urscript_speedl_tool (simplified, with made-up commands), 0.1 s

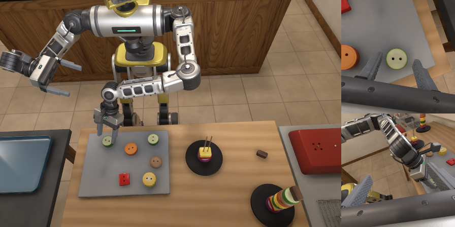R -379 608 532, 93 34 -14, -16 4 -99, 110. L -289 814 402, -25 86 -45, -88 0 48, 61. Camera 1732, -3 85 53, 100 3 0

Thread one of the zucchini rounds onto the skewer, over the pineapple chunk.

right: speedl(in_tool([0.000, 0.000, 0.000, 0.00, 0.00, 0.00]), a=5)
right: rq_move(0)
left: speedl(in_tool([-0.018, 0.002, 0.065, 0.00, 0.00, 0.00]), a=5)
left: rq_move(113)
